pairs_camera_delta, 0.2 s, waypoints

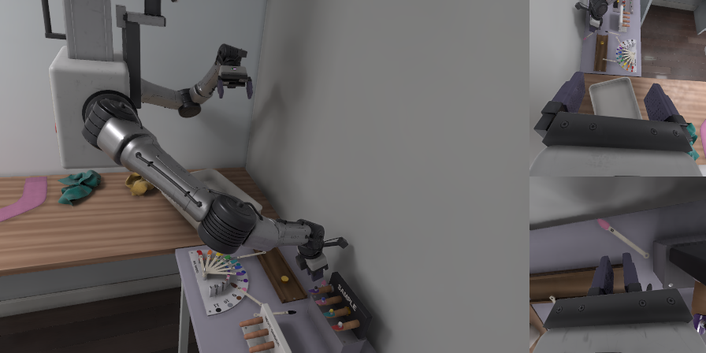R 157 302 1094, 20 80 57, 39 47 -79, 18. L -103 -299 1251, 17 90 -39, -95 5 -31, 94. Base. Camera 1614, 14 -88 -45

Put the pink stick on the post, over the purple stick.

R: position x=+11 y=+10 z=+2 rotation rx=+1.1 ry=+1.2 rz=-3.0 | L: position x=+0 y=+0 z=+0 | base forward=+0 left=+0 turn_left=+0.0
